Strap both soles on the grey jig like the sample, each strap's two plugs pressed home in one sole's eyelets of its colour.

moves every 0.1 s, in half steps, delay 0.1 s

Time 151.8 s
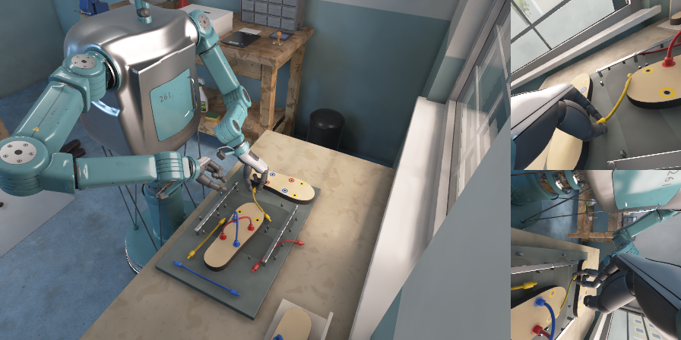C541 R484666421568573504494500600010t515530624i515566626m506544574e392609370 L508698450496597477401500516001t515466624i516443626m507456571e489662538

L502470500t501495499i501504499m500500497e513492494
L503464494m500500497
L507462489
L510456483
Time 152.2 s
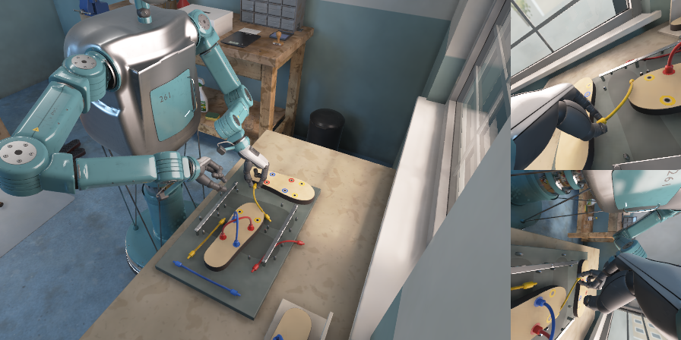C541 R484666421568573504494500600010t515530624i515566626m506544574e392610370 L509692450496597477401500516001t515466625i516442626m506456568e491661536

L514452480
L515450476
L515454476
L517456472
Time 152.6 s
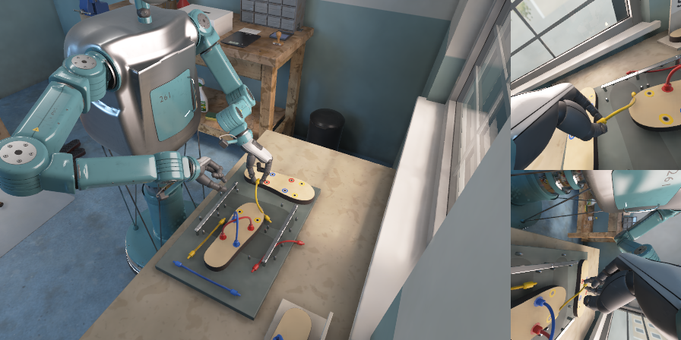C541 R484666421568573504494500600010t515530624i515566626m506544574e392610370 L511683446496597477401500516001t515466625i516442626m506456567e493658531

L519458471e516472466
L520458469
L522458469
L520460467
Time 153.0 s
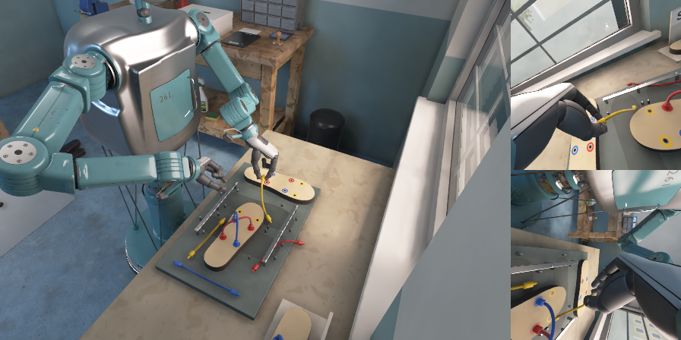C541 R484666421568573504494500600010t515530624i515566626m506544574e392609370 L515674440496597477401500516001t515466625i516442626m506456567e496653524

L520460467e520462469
L519462471e529454474
L517462476e530452480
L510464485500504500500e527458488
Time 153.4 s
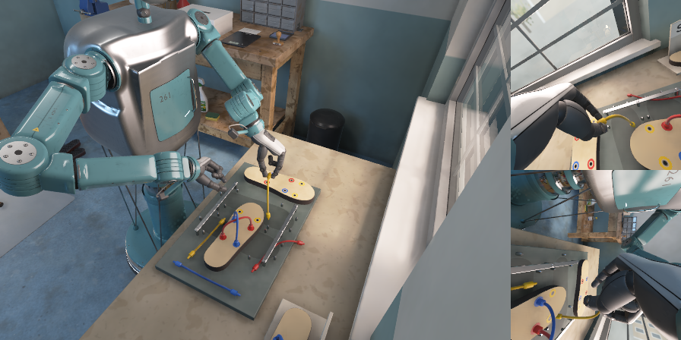C541 R484666421568573504494500600010t515530624i515566626m506544574e392609370 L519665433496597478401500516001t515466625i516442626m506456567e501642516

L503466492502512500500e522468495
L498474496506522497500e518478502
L493482495508528497500
L487490496508528499500
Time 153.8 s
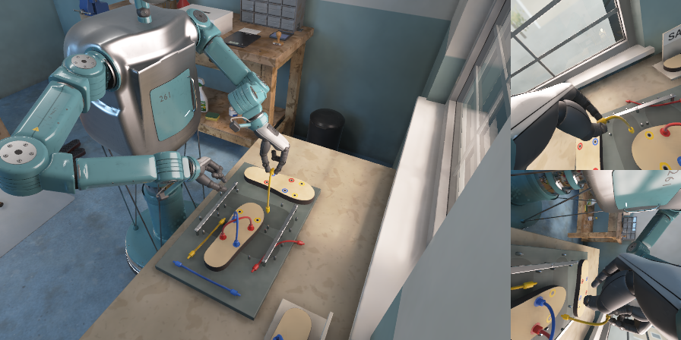C541 R484666421568573504494500600010t515530624i515566626m506544574e392609370 L520659431495598481404500527001t515466625i516442626m506456567e505637516

L483494496506524499500
L477496497504518499500
L476496499504518498500
L477494497506524497500
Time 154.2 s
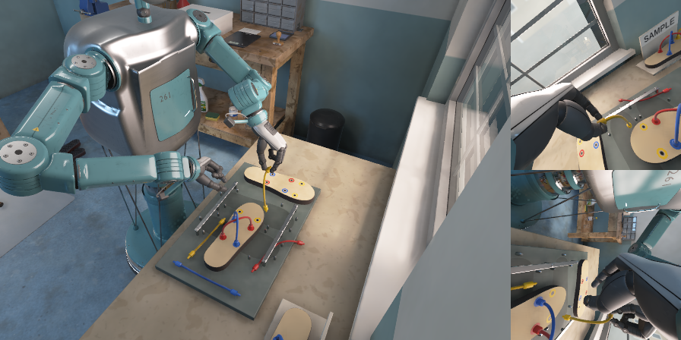C541 R484666421568573504494500600010t515530624i515566626m506544574e392609370 L516658430493599486409500542001t515466625i516442626m506456567e506636516

L483494496508530497500
L487496496507534495500
L487498496507534495500
L487498496507534495500
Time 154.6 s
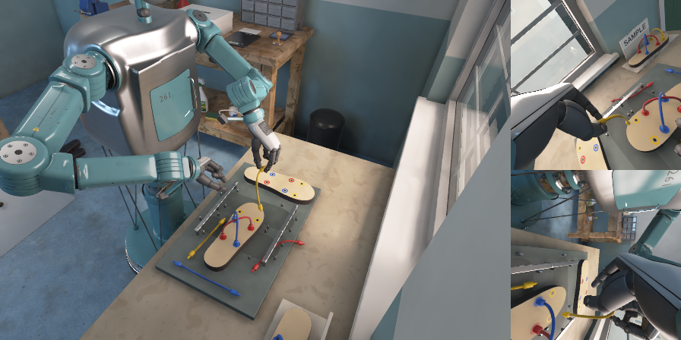C541 R484666421568573504494500600010t515530624i515566626m506544574e392609370 L513657430494599491419500558001t515466625i516442626m506456567e507635516

R500502500 L487498496507534493500t502495499m500500501
R500514500 L485500494507536493500
R502524502 L485500492505532493500
R510530501 L487500494503524496500
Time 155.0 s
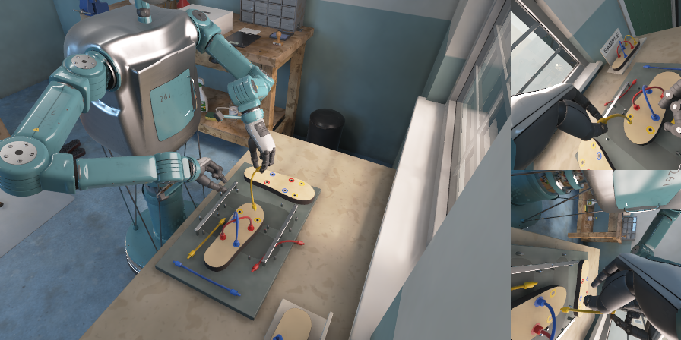C541 R484668421568573504494500600010t515530624i515566626m506544574e392611370 L510656429498600499438500579001t516466625i516442626m506456568e509633517

R516528500 L488500498502514498500
R516522500 L490500497
R512514500 L492500499
hold
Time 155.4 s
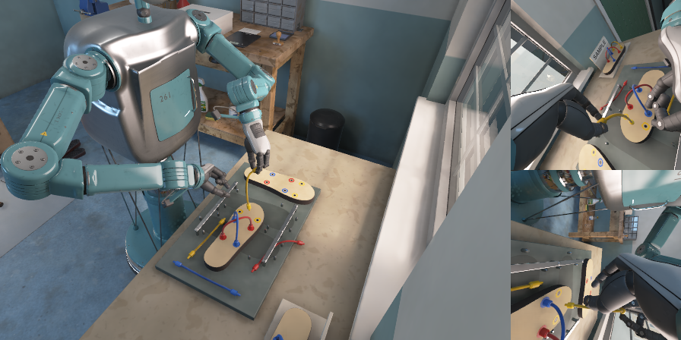C541 R487673421568573504494500600010t515530624i515566626m506544574e395613371 L508656428500600500445500584001t516466625i516442626m506456568e509632517

L498500500500500500500
R500500500
hold
hold
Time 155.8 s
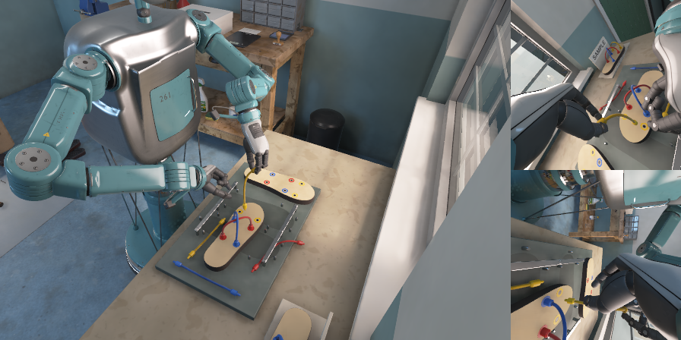C541 R487674421568573504494500600010t515530624i515566626m506544574e396613371 L507656428500600500445500584001t516466625i516442626m506456568e509633516

hold
hold
hold
hold
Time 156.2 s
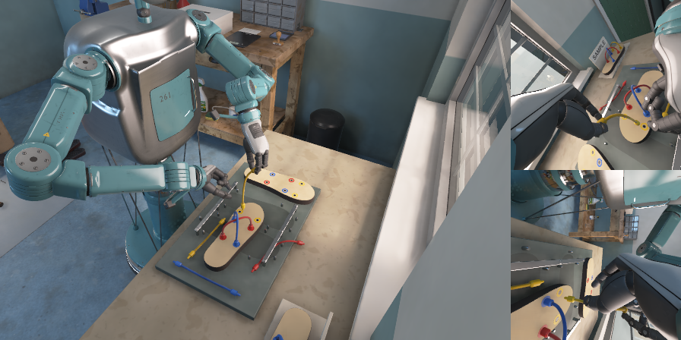C541 R487674421568573504494500600010t515530624i515566626m506544574e396613371 L507656428500600500445500584001t516466625i516442626m506456568e509633516

hold
hold
hold
R510510501496500499500
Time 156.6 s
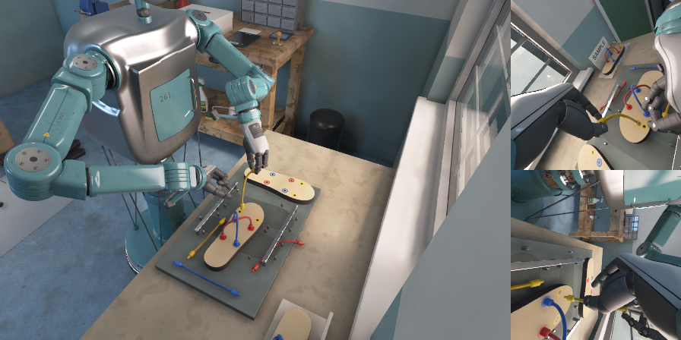C541 R487674421568573504494500600010t515530624i515566626m506544574e396613371 L507656428500600500445500584001t516466625i516442626m506456568e509633516

R522522501492500497500
R533534504489500495500
R537538503489500495500e543512505 Lt499495498
R531532502 Le504494499
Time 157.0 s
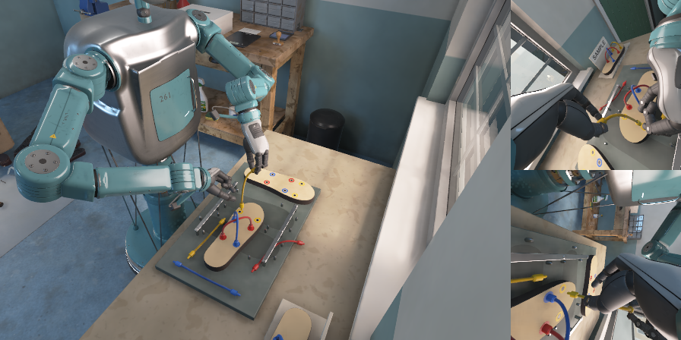C541 R493679422570572500494506600010t515530624i515566626m506544574e403616371 L507656428500600500445500584001t516466625i516442626m506456568e509633516

R522522499
R514514498
R508508499
R504504499 Lt501496499
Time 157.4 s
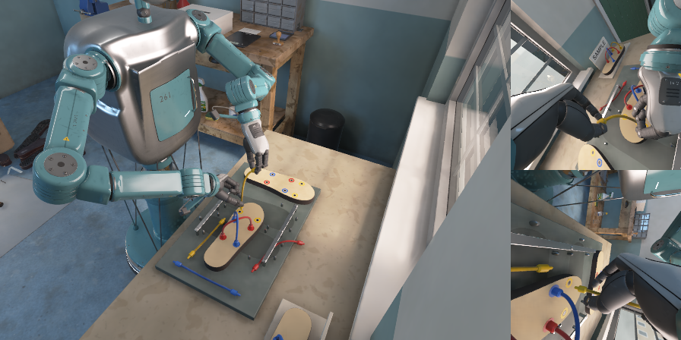C541 R497683422570571499494508600010t515530624i515566626m506544574e406618372 L507656428500600500445500584001t515466624i516442626m506456568e509632517

hold
hold
hold
R500502500t500504500i500496500
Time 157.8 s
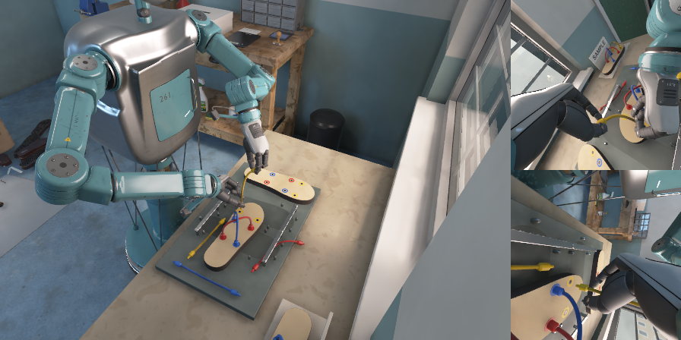C541 R497683421570571499494508600010t515530624i515566626m506544574e407618372 L507656428500600500445500584001t516466624i516442626m506456568e509632517

R502502500
Rt500504500i500496500
Rt500504500i501496500
Rt500504500i501496500
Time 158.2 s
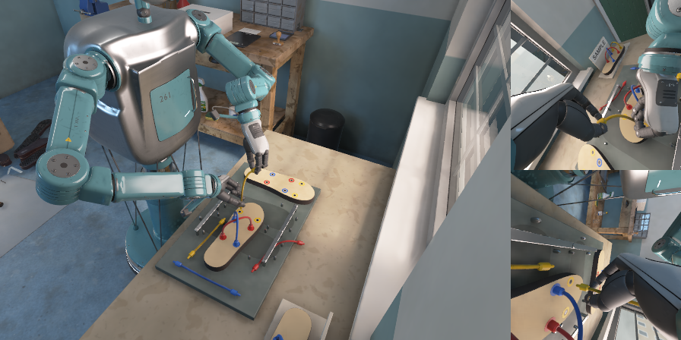C541 R497684422570571499494508600003t515535624i515561626m506544574e407618373 L507656428500600500445500584001t516466624i516442626m506456568e509632517

Rt500504500i501496500
Rt500504500i500496500
Rt500504500i500496500
Rt499504500i500495500
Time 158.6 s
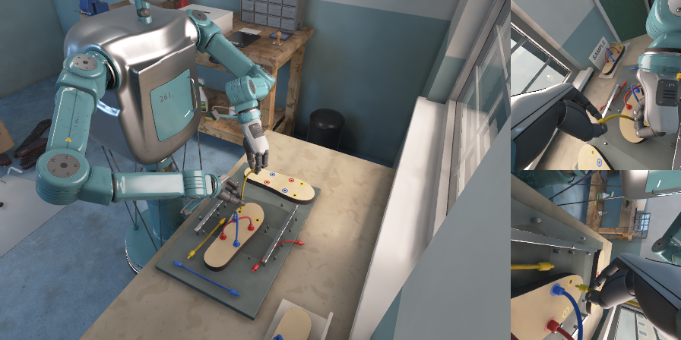C541 R497684421570571499494508600000t515538625i516557626m506544574e407618373 L507656428500600500445500584001t516466624i516442626m506456568e509632517

Rt500505500i501494499
Rt500507499i501493498
Rt500508499i501492498
Rt500506498i501493498m500500499
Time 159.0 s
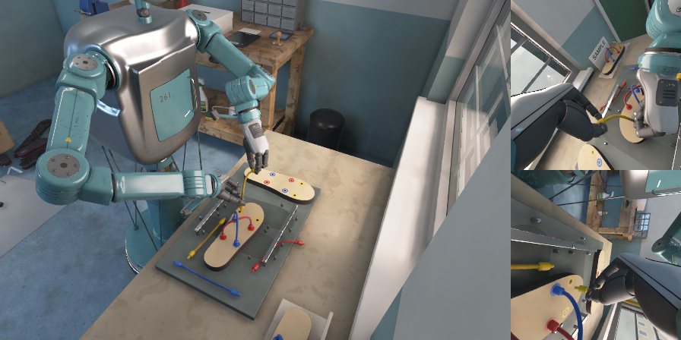C541 R497684421570571499494508600000t515540625i516556627m506544574e407618373 L507656428500600500445500584001t516466624i516442626m506456568e509632517

Rt501509496i502487496m500500497
Rt501514495i503484495
Rm500500497
Rt500513496i502488496m500500497
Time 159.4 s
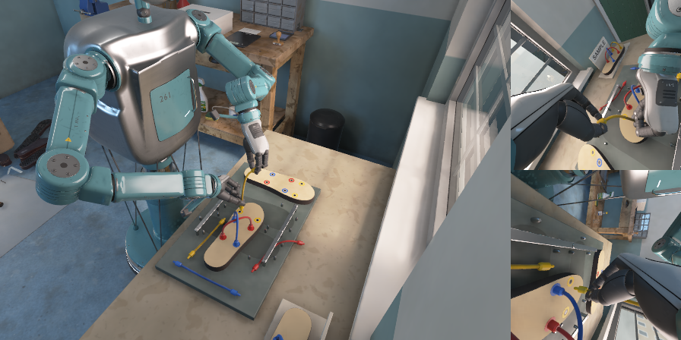C541 R497684421570571499494508600000t516539625i517554626m506544572e407618373 L507656428500600500445500584001t516466624i516442626m506456568e509632517

Rt500510497i501492497m500500497
R498502500504500498500t499509497m500500497 L504504501498500502500
R494506499512500496500m500500497 L511514507493500509500
R492508497516500496500 L518526512488500518500
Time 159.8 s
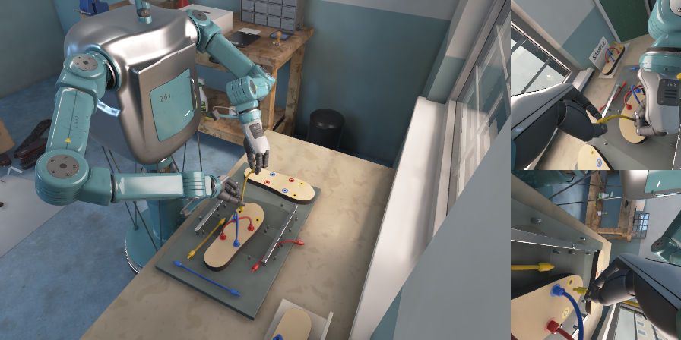C541 R497684422571570500494506600000t516538626i517552626m506544568e407619373 L507657428499600499445500584001t516466624i516442626m506456568e509632517

R492510497518500496500 L524536515485500524500
R492508497516500496500 L526540517483500528500
R494504497510500499500 L526542517482500531500
R498502498506500499500 L524544517481500529500
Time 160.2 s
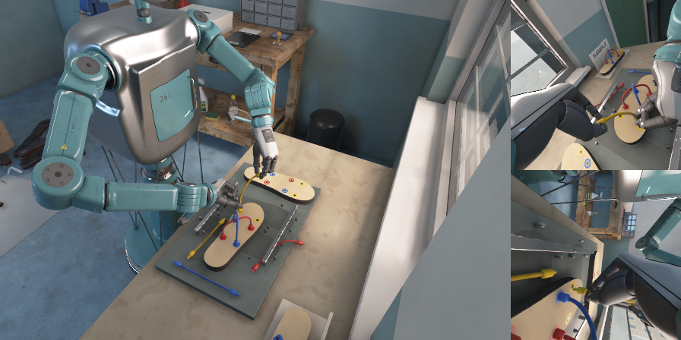C541 R495685421573568508494494600000t516538626i517552626m506544566e401625374 L512665431478597486446500584001t516466624i516442626m506456568e509641528

L520544514481500529500
L515544510481500529500
L513544508481500529500
L513540508483500526500
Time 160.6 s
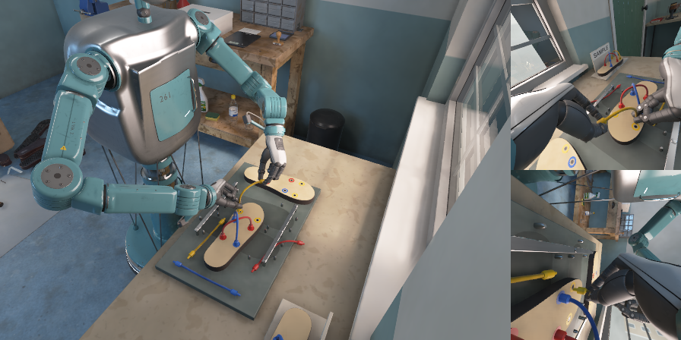C541 R495686421573568509494492600000t516538626i517552626m506544566e401625374 L515674433459587474446500584001t516466624i516442626m506456568e506648536

L509530507486500520500
L504518503491498511500
L502508502497498504500
hold
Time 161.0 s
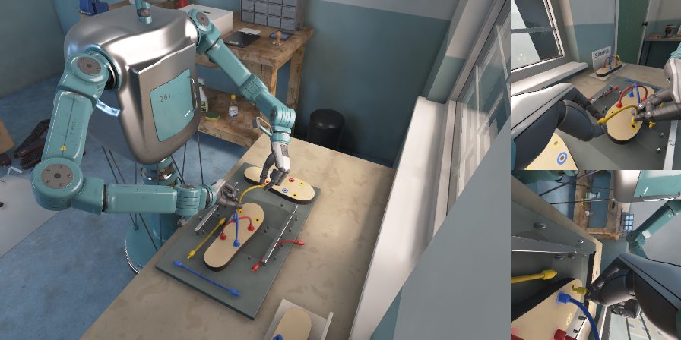C541 R495686421573568509494493600000t516538626i517552626m506544566e401625374 L516678434451581468445500584001t516466624i516442626m506456568e504650539

hold
hold
R500500502504500498500
R501500504508500497500
R501500504508500499500
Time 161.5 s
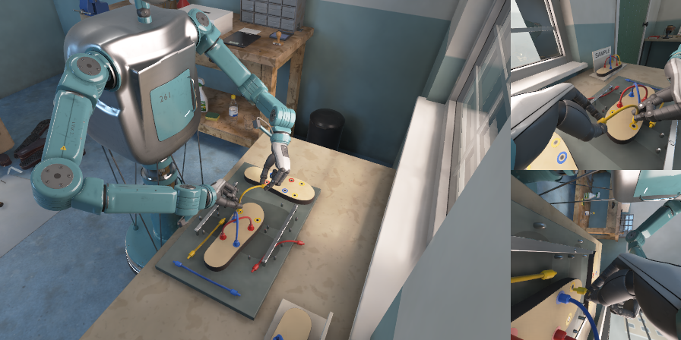C541 R495686421573567510494491599000t516538626i517552626m506544566e401627375 L516678434451581468445500584001t516466624i516442626m506456568e504650539

R500500502
R500500502502500500500
hold
hold
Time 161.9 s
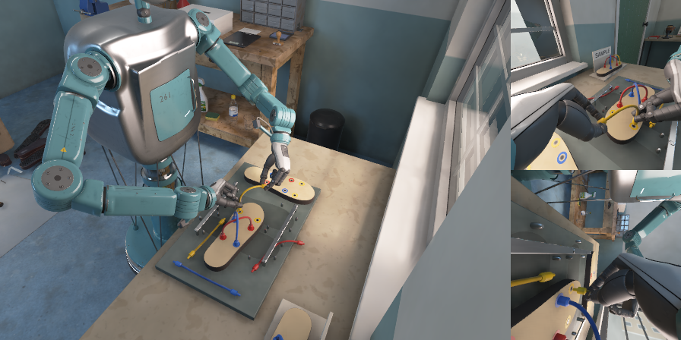C541 R495686422574567512494488599000t516538626i517552626m506544566e401627375 L516678434451581468445500584001t516466624i516442626m506456568e504650539

hold
R500504502
R500508502
R500510500
R500508500
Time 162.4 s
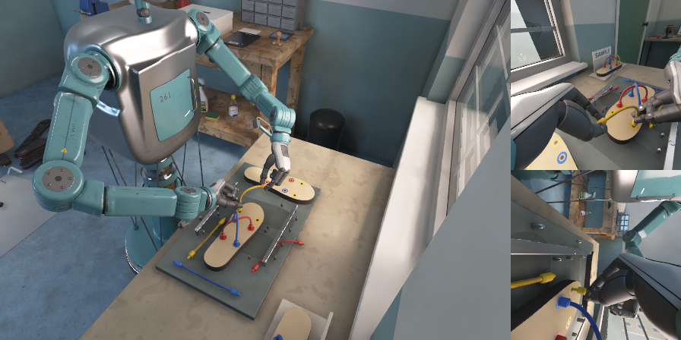C541 R496687422574567512494488599000t516538626i517552626m506544566e401628375 L516678434451581468445500584001t516466624i516442626m506456568e504650539

R500506500
R500508500
Rt500511497
Rt500512496i501492497
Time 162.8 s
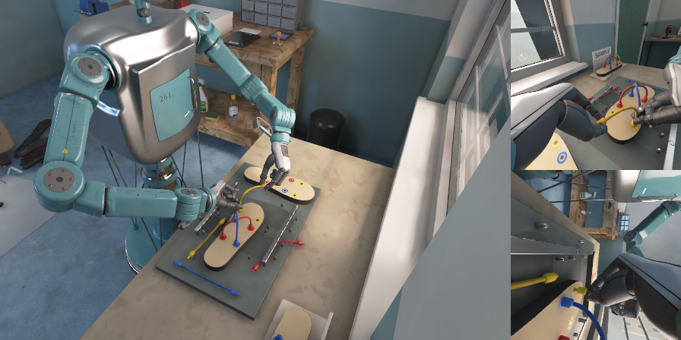C541 R496688422574566513494488599000t516538626i517552626m506544566e401629376 L516678434451581468445500584001t516466624i516442626m506456568e504650539

Rt500513496i501490497m500501499
Rt500514496m500501498
Rt500515495i502488496m500501498
Rt500516495i502487495m500500498
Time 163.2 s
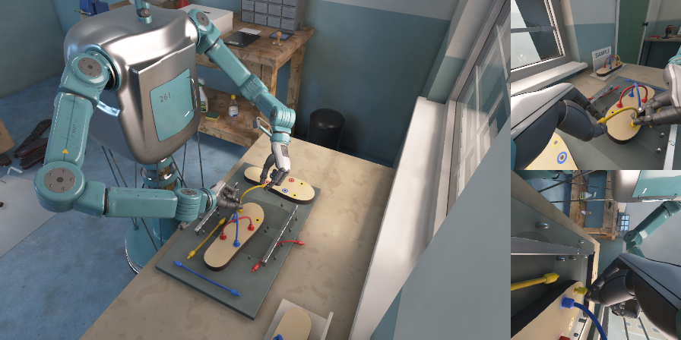C541 R496688422574566513494488599000t516538625i516553626m506544565e401629376 L516678434451581468445500584001t516466624i516442626m506456568e504650539

R500504500500500502500t501518494i503484494
R502504500498500516500t502522492i504480492m500500499
R504504499496500531500t501522491i504478491
R506506497493500539500e555460491
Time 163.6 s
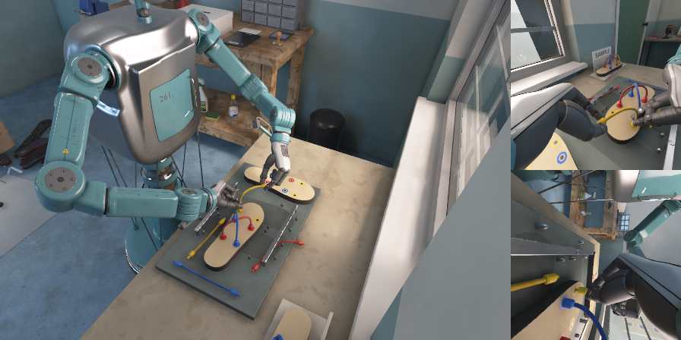C541 R496688422569571512495488599000t516540625i516553626m506545563e405626375 L516678434451581468445500584001t516466624i516442626m506456568e504650539

R506510497493500541500
R506512497493500541500
R504516498493500539500t501521492i503480492
R500520498495500527500t501515495i503486495
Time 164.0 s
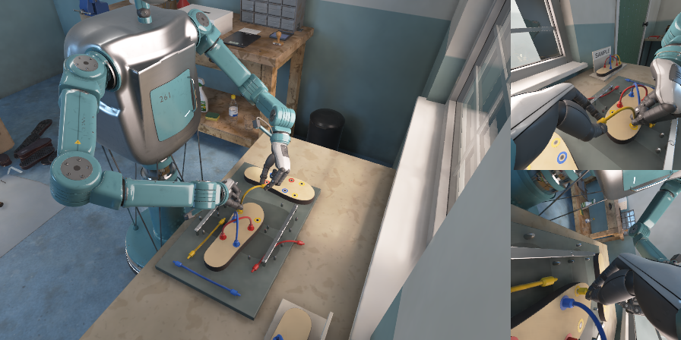C541 R497689422550586509497491600000t515540625i516553626m506545563e414621375 L516678434451581468445500584001t516466624i516442626m506456568e505651539

R498524498t500510497i501491497m500500502
R496524497m500499503
R496520497m500499504
Rm500499503
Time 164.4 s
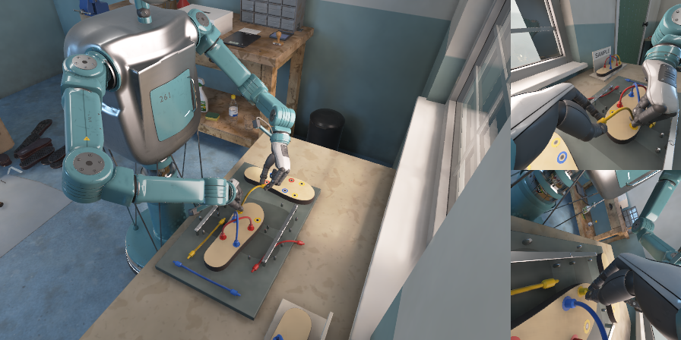C541 R497690422541591507498493600000t515539625i517553626m506544566e418620376 L516678434451581468445500584001t516466624i516442626m506456568e504651539

hold
hold
R498512498
R498506498
R498504500
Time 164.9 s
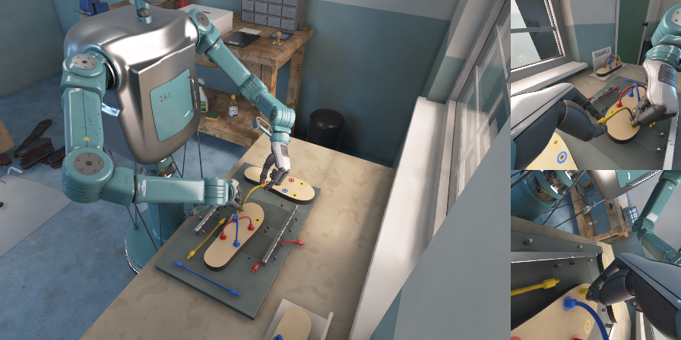C541 R497690422541591507498493600000t514539625i516553626m506543568e418620375 L516678434451581468445500584001t516466624i516442626m506456568e505651539

R500502500
Rm500500501
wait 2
Rt501509497i501492497m500500501
Rt501502498i500499499m500500503
Rt501494499i499508500m500500505
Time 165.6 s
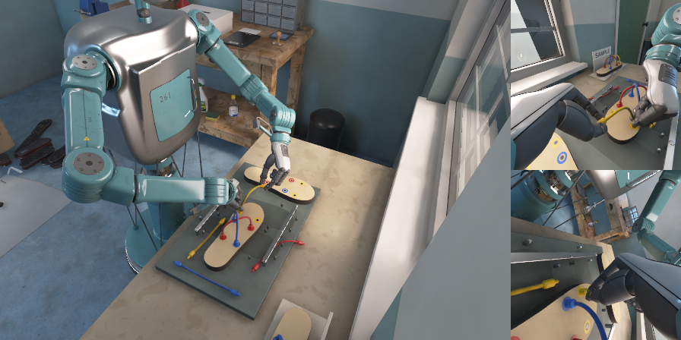C541 R497690422540591507498493600000t514539625i516553626m506543569e418620375 L516678434451581468445500584001t516466624i516442626m506456568e505651539

Rt501492499i498514501
Rt501492499i499511498
Rt500495500i499506499
Ri500501499
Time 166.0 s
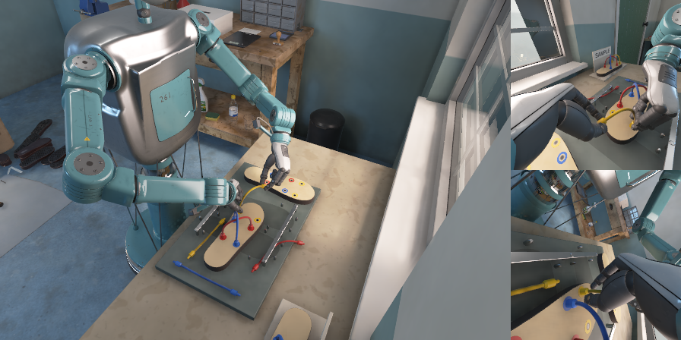C541 R497690422540591507498493600008t515530624i515564625m506543574e418620376 L516678434451581468445500584001t516466624i516442626m506456568e505651539

hold
R498494500
R492484499e493484495
R488470498500504500500e487474490 L502504502
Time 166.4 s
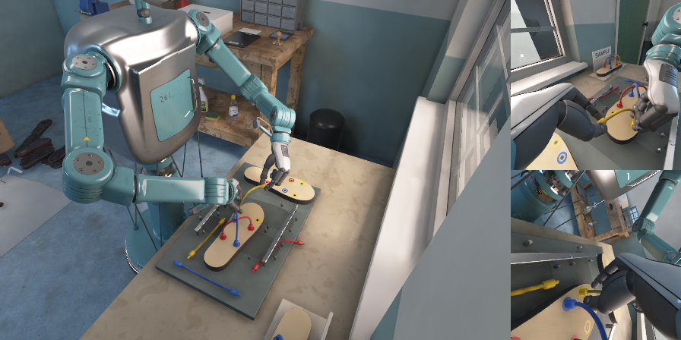C541 R496689422540591507498493600009t515529624i515564625m506543574e418618375 L516678434451581468445500584001t516466624i516442626m506456568e504650539

R483452496500510502500 L504510503503502496500
R489450491501524506500 L509520505507500489500
R503460490499542510500 L511528507510500483500
R515474488502556512500 L509544507513500478500
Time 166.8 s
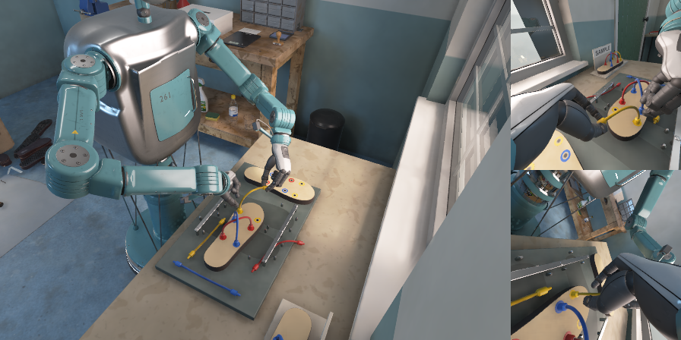C541 R494680420537593500516494599009t515529624i515564625m506543574e413611372 L518682435457585472445500584001t516466624i516442626m506456568e505650539

R521482489504560512500 L507560505515500476500
R521488487504560512500e514456498 L500562502514500480500
R521490489505560511500e516462500 L498550500
R521494489507562511500 L498532498
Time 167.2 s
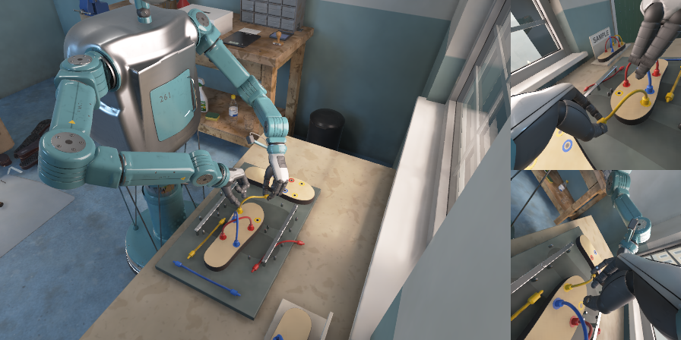C541 R498677417527596488556495583009t515529624i515564625m506543574e415603372 L519694436468592479445500584001t516466624i516442626m506456568e503652537

R521498487509562511500 L500522500
R522498485509562509500 L500512500
R522498485509562509500
R522500485511562507500
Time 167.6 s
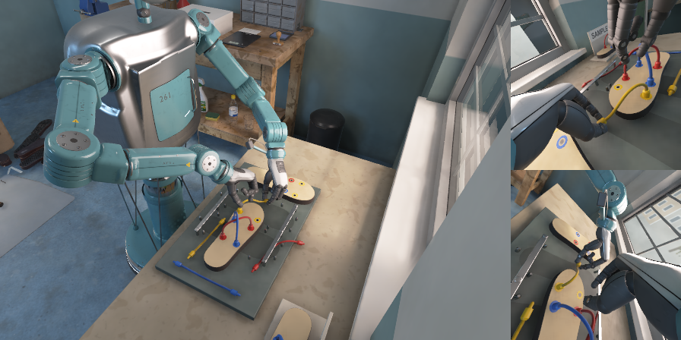C541 R502676414513598485586496551009t515529624i515564625m506543574e417606372 L519697436468593479445500584001t516466624i516442626m506456568e502653537

R520502485511560507500
R520504483511560505500
R520504483512560502500
R520506483512562500500e522518511 L500500500
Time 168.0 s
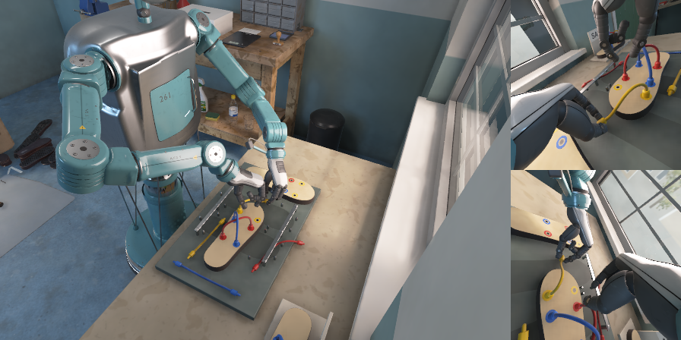C541 R506677411504599490599497510009t515529624i515564625m506543574e420612374 L519697436468592479445500584001t516466624i516442626m506456568e502653537

R520508485512560500500
R520508485512560500500
R518510484514560498500
R518512484512560496500
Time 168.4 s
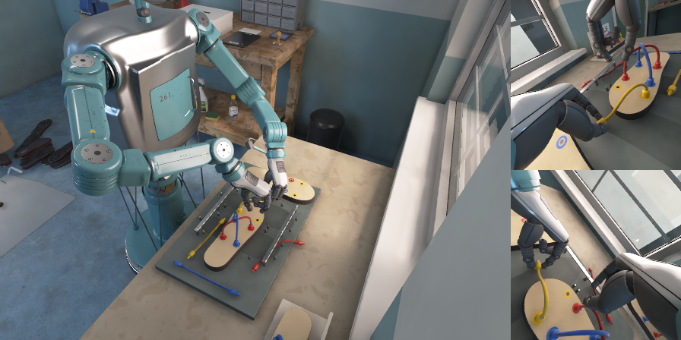C541 R509679408501600497596498472009t515529624i515564625m506543574e424615377 L519697436468592479445500584001t516466624i516442626m506456568e502652537

R516516484511560495500e529522519
R518518486511560495500
R516520486511560493500
R514518486509554493500
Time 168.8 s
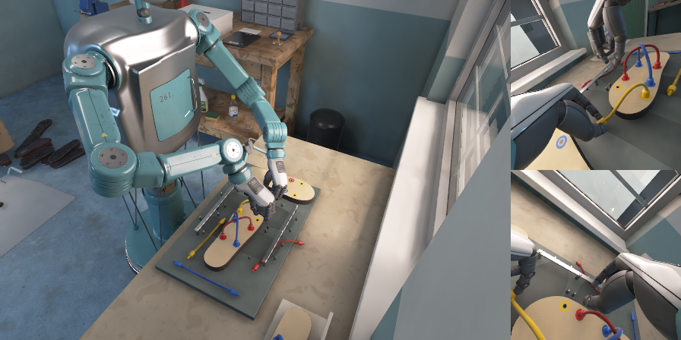C541 R514682405506600506571500430009t515529624i515564625m506543574e431621382 L519697436468592479445500584001t516466624i516442626m506456568e502653537

R511516491505542493500
R507510493501526496500
hold
R502500500500502500500
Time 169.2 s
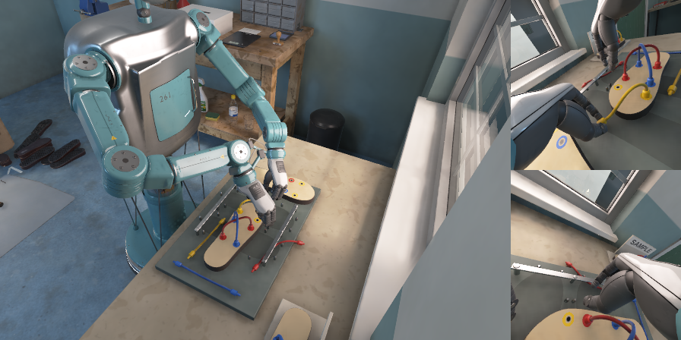C541 R515685404510599506555500416009t515529624i515564625m506543574e434624384 L519697436468592479445500584001t516466624i516442626m506456568e502653537

hold
R500500500
Lt500497500i500504499
Lt500499500i500501500
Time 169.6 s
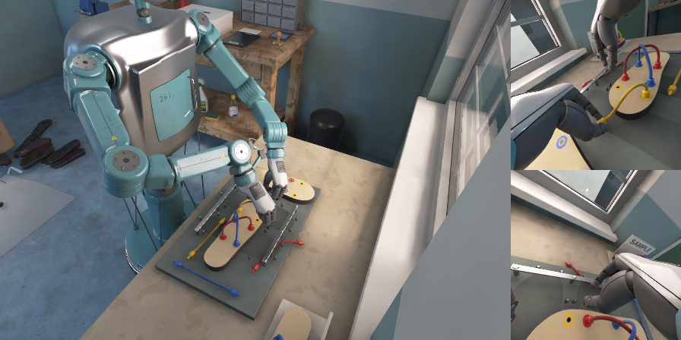C541 R515685404510599506555500416009t515529624i515564625m506543574e434624385 L519697436468592479445500584002t515466624i516442626m506456568e502653537

Lt500501500i500499500
Li500499500
Lt500502500i500498500
Lt500503500i500497500
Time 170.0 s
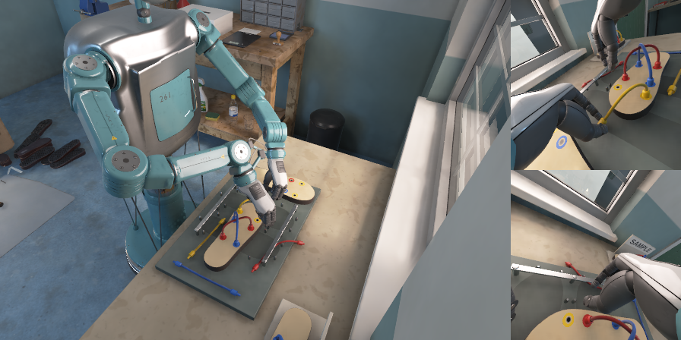C541 R515685404510599506555500416009t515529624i515564625m506543574e434624385 L519697436468592479445500584004t515468625i516441626m506456568e502653537

Lt500504500i499496500
Lt500502500i499495500m500500502
hold
Lt500499500i500498500m500500502
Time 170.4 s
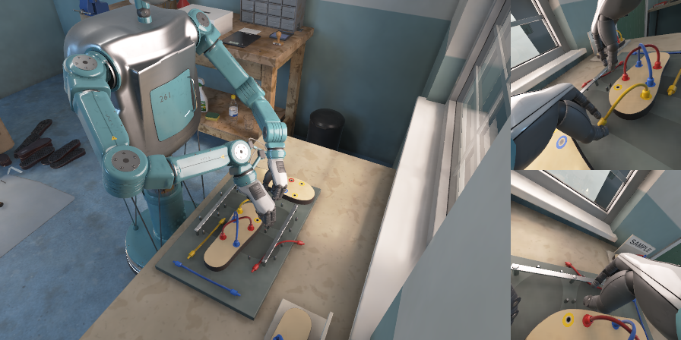C541 R515685404510599506555500416009t515529624i515564625m506543574e434624385 L519697436468592479445500584009t515471625i515436626m506456570e502653537

Lm500500502
Lm500500502
L500498500m500500502
L504490501m500500502
R500500502 L509480507502500498500
R500498514 L516466518501506496500m500500502
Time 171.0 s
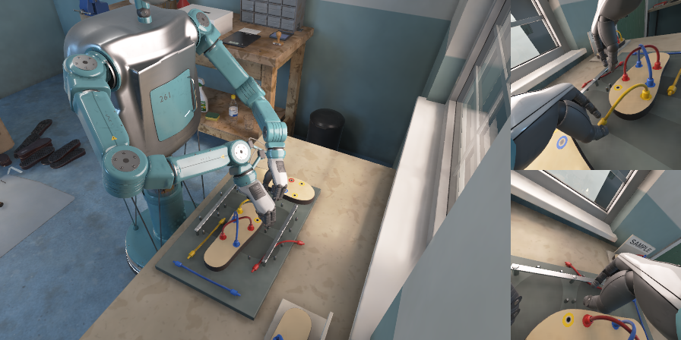C541 R515685404510599506555500416009t515529624i515564625m506543574e434624385 L519695436468593479445500584009t515470625i516436626m507456573e503652537

R498494533 L526458531503516494500
R495488559e522500515 L535466550507532489500
R494484581e533500522 L539482568508546483500
R492482598e541506533 L540494576507554479500
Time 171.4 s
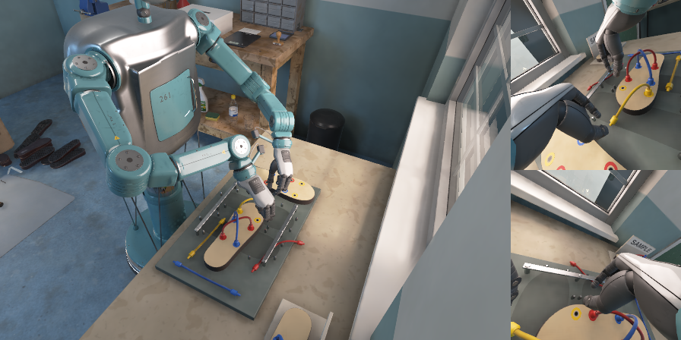C541 R515683410510599506555500416009t515529624i515564625m506543574e436625386 L524689443471595485455500590009t515470625i516436626m507456574e507648541

R493486600e543512539 L536498574505552479500
R494502579e535514538 L527500557504540483500
R499518555 L519500538503526490500
R502524528 L510500517501514494500
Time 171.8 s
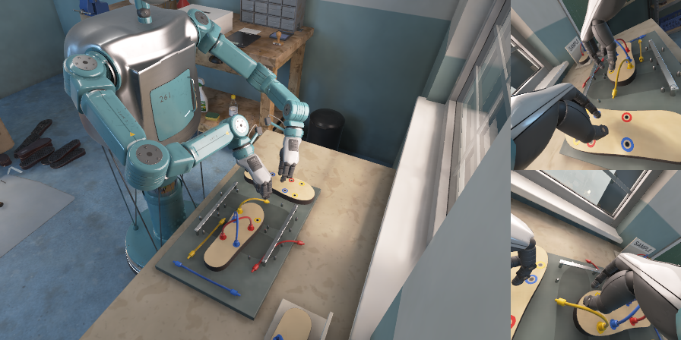C541 R513682430510599506555500416009t515529624i515564625m506543574e445628395 L532688459483599498491500600009t515470625i516436626m507456575e513642550

R501524510
hold
hold
hold
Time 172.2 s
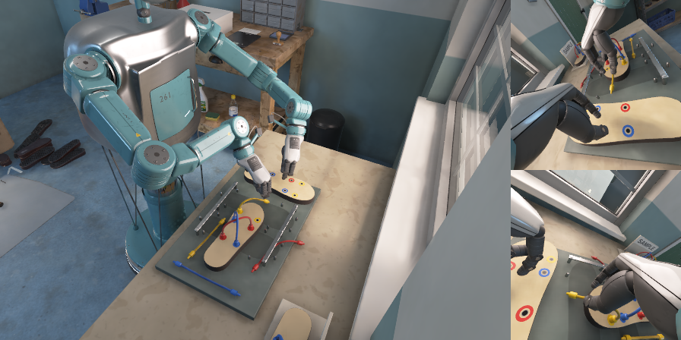C541 R513685433510599506555500416009t515529624i515564625m506543574e446629397 L533688460485599499495500600009t515470625i516436626m507456575e513642550

R503518506495504509500
R507534509492508515500
R505540509492506513500
R503536506
